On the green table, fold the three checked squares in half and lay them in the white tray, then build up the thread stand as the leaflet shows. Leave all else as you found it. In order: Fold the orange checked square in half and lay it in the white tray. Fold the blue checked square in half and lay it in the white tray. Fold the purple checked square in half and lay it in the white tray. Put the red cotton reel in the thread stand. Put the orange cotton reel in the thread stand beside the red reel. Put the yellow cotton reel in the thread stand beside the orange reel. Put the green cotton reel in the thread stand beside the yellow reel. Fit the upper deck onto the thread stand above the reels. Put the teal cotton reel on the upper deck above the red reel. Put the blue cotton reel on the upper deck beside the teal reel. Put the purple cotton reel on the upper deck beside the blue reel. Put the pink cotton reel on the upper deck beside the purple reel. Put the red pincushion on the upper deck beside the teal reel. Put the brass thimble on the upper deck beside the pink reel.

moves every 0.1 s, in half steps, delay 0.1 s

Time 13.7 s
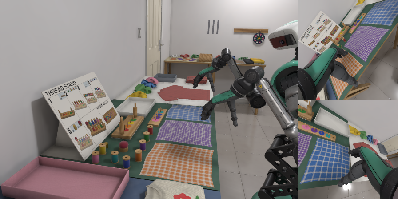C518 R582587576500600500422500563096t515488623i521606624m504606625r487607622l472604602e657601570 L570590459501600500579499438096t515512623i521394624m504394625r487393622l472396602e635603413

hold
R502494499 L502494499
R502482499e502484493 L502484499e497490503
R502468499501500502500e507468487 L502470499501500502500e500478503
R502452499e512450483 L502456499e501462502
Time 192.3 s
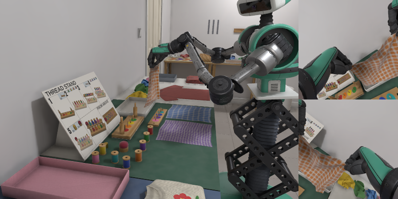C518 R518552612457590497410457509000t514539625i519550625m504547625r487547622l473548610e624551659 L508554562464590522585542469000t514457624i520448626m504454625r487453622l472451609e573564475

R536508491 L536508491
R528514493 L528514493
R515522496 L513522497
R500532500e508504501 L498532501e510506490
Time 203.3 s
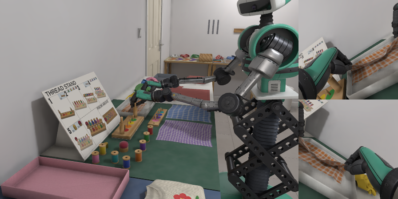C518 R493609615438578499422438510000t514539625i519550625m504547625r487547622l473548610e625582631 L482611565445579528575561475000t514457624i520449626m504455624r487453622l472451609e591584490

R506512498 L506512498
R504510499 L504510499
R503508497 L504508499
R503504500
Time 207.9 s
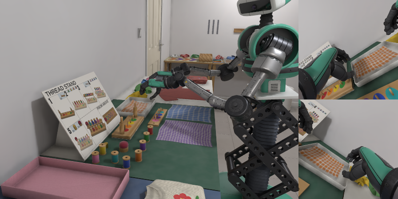C518 R511593611447585498415448510040t515519624i521574625m504574626r488575622l472577609e635577645 L500595561453585525580552472039t515480624i521426625m504426625r487426622l472423610e594584475

R547500495501502489500t500498500i500502500r500502500l500501500 L546502496492502491500t500502500i500498500m500499500r500498500l500499500
R560502495501502486500r500501500 L559504496491502486500i500499500
R569506493502500483500i500502500m500501500r500501500l501502500e533488528 L565506494490502485500i500499500m500499500l500498500e512500480
R572510493502500483500i500501500r500501500e533486528 L572510493490500485500i500499500m500499500e513500481
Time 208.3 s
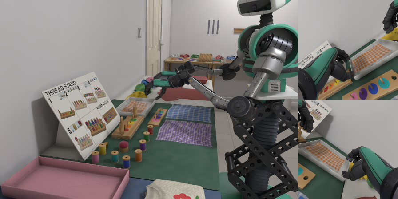C518 R521593610453588499412454510042t515518624i521576625m504575626r487576622l472578609e640577647 L509595560459588522583546469042t515482624i521424626m504425625r487424622l472422610e596584473

R572512493502502480500t501498500i500501500m500502500r500502500l500502500 L569510493490500485500t500502500i500498500m500498500r500499500
R569512493502502480500i500501500 L569514493490502485500
R569514493502502480500i500502500m500502499l500501500 L566516493489502483500m500498500r500498500l500499500
R569516493500500482500t500499500i500501500r500501500 L566516493489502483500i500499500
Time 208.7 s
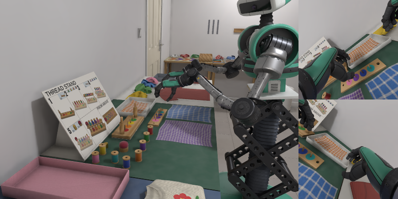C518 R535596609464593501407464511045t515517624i521577625m504577626r487578622l472580609e646575652 L524598558468593516587536466046t515483624i521423626m504423626r487423622l472421610e599585469

R569516493500500482500t500499500i500501500r500501500l500502500 L565518494492500484500t500501500i500499500r500498500l500498500
R570520494500500482500t500499500i500501500m500501500r500501500l500501500 L563522492493500485500i500499500m500499500
R572526493498500481500t500498500i500502500m500501500r500502500l500502500 L565526491492500484500t501502500i500498500m500499500l500498500
R569530493498500481500l500501500 L565530491492500484500r500499500
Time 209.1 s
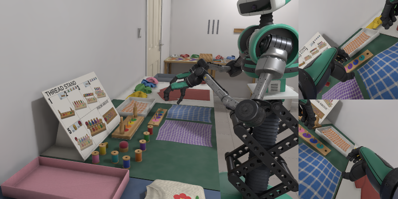C518 R550599607476597501404476511048t515516624i521578625m504578625r487579622l472581609e653572655 L537602557478597511590524464048t514484624i521422625m504422626r487421622l472419610e603586468

R565534494499500483500t500498500m500502500l500501500e531480516 L563534492493500485500t500502500m500499500r500498500
R562540494499500483500i500501500r500501500l500501500 L556540493495500484500i500499500m500499500
R555542494499500483500 L549542494495500484500
R543544493499500486500 L539544494494502487500
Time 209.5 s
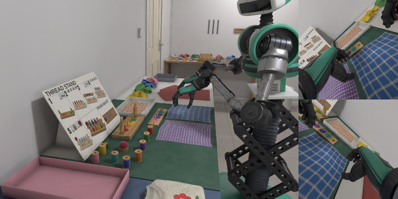C518 R563606606487599500401487511051t515514624i521580625m504580625r487580622l472582609e660569658 L550608555489599506592513463051t515486624i521420625m504420626r487419622l472418610e609587466

R532540495498498488500 L530542496495502491500e511502491
R520534496 L517534496497500493500
R513526497499500496500 L512526498
R506514498 L507514499
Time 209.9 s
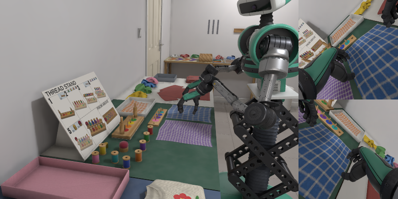C518 R571615605495600499401495511052t515513624i521580625m504580625r487581621l472583609e663568658 L557617554496600503593505462052t515486624i521420625m504420626r487419622l472418610e612588465

R503506500
hold
hold
hold
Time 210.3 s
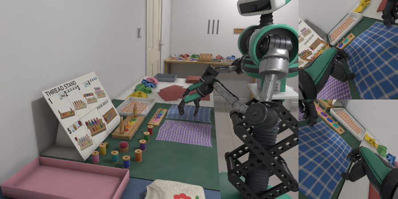C518 R572617605496600499401496511052t515513624i521580625m504580625r487581621l472583609e664569658 L558619553497600503593504463052t515486624i521420625m504420626r487419622l472418610e612588464

R500506500 L498506501
R500514500 L498512501
R499518498 L498516501
R499518498 L498516501
R500516500 L498516501
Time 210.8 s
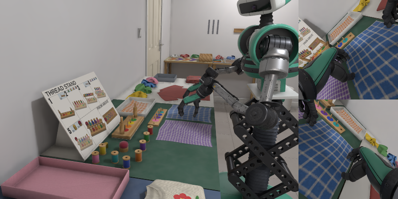C518 R571619605496600499401496511052t515513624i521580625m504580625r487581621l472583609e664569657 L557621554497600503593504463052t515486624i521420625m504420626r487419622l472418610e613588464

R500516500 L498516501
R500510500500498500500 L499512498
hold
hold
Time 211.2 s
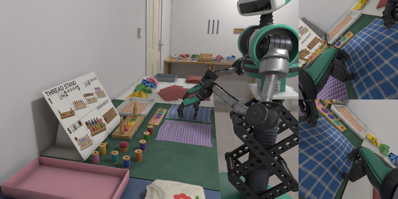C518 R571622605496600499401496511052t515513624i521580625m504580625r487581621l472583609e665570657 L557624554497600503593504463052t515487624i521420625m504420626r487419622l472418610e613588464

hold
R500500500 L500502500
R500502500 L500504500
R500504500
Lt500500501
R500506500 L500506500
hold
Lt501501500
Rt500500501 L499506498500500500500
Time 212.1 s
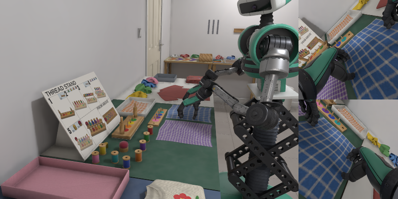C518 R571622605496600499401496510052t515514624i521580625m504580625r487581621l472583609e664570657 L557623554497600503593503463051t514486625i521420625m504420626r487419622l472418610e613588465

hold
R500504500
Rt500505500i500495500m500496500r500495500l500494500 Lt500495500i500505500m500505500r500505500l500503499
hold
Ri500495500m500496501r500495500l500494500 Li500505500m500505500r500505500l500504500
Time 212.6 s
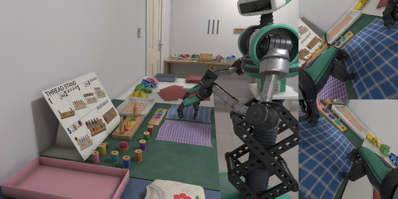C518 R571622605497600499401497510052t515514625i521580625m504580625r487581621l472583609e664570657 L557624554498600503593503463052t515487624i521420625m504420626r487419622l472418610e613588465

Rt500505500i500495500m500496501r500495500l500494500 Li500505500m500506500r500506500l500506500
Ri500495500m500495500r500495500l500494500 Lt500495500i500505500m500505500r500506500l500506500
Rt500505500i500495500m500494500r500495500l500495500 Li500505500m500506500r500506500l500505500
Rt501506500i500495500m500494500r500495500l500495500 Li500506500m500506500r500506500l500505500
